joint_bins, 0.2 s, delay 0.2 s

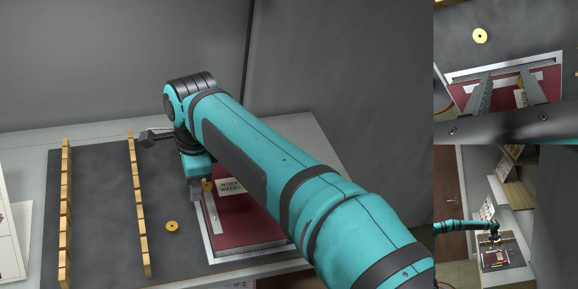R joints 28 5 100 0 74 103, 628 -300 898, 0 0 -100, 76 -65 0, 40. Base. Camera 294 137 1572, 38 -59 -71, -81 -58 5

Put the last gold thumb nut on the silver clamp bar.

125 126 130 129 127 57 92 128 128 128
